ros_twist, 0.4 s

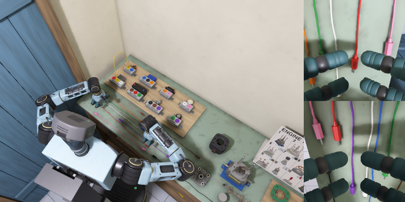R 350 -200 77, -2 -7 -100, 97 -25 0, 12, tips 19 -14 109, 19 14 109, -19 15 109, -19 -15 109. L 457 228 79, 1 1 -100, -97 25 -1, 12, tips 19 14 109, 19 -14 109, -19 -14 109, -19 14 109. Base. Camera -127 -456 1408, 47 24 -85, 41 -91 -3

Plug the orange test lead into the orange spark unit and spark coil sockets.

right_twist: {linear: {x: -0.023, y: 0.118, z: -0.059}, angular: {x: 0.00, y: 0.00, z: 0.00}}
right_gripper: {position: 0.012}
right_thumb: {thumb_x: 0.000, thumb_y: 0.000, thumb_z: 0.000}
right_index: {index_x: 0.000, index_y: 0.000, index_z: 0.000}
right_middle: {middle_x: 0.000, middle_y: 0.000, middle_z: 0.000}
right_ring: {ring_x: 0.000, ring_y: 0.000, ring_z: 0.000}
left_twist: {linear: {x: -0.042, y: 0.013, z: -0.061}, angular: {x: 0.14, y: -0.04, z: 0.00}}
left_gripper: {position: 0.012}
left_thumb: {thumb_x: 0.000, thumb_y: 0.000, thumb_z: 0.000}
left_index: {index_x: 0.000, index_y: 0.000, index_z: 0.000}
left_middle: {middle_x: 0.000, middle_y: 0.000, middle_z: 0.000}
left_ring: {ring_x: 0.000, ring_y: 0.000, ring_z: 0.000}
cmd_vel: {linear: {x: 0.000, y: 0.000}, angular: {z: 0.000}}
